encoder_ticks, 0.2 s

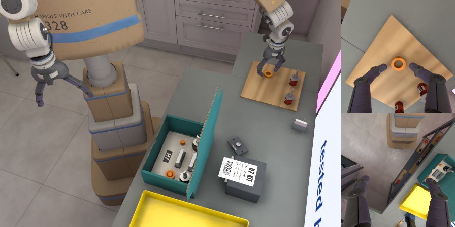R joints 118 0 -95 92 -84 28 92, 343 -51 338, 0 0 -100, 0 100 0, 126, tips 0 -74 146, 0 74 147. L joints 78 89 -139 62 -31 24 -4, 113 719 36, 0 0 -100, -16 99 0, 50, tips 0 34 146, 0 -33 147. Torso joints 613. Base. Camera 950 209 985, -60 4 -80, 17 98 -7
3392,2052,969,3095,1090,2363,3094,126,0,-74,146,0,74,147,2931,3063,466,2755,1694,2320,2006,50,0,34,146,0,-33,147,613,0,0,2048

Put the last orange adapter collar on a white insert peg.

3392,2052,969,3096,1090,2363,3094,126,0,-74,146,0,74,147,2893,3041,443,2748,1761,2332,2053,50,0,34,146,0,-32,147,613,0,0,2048
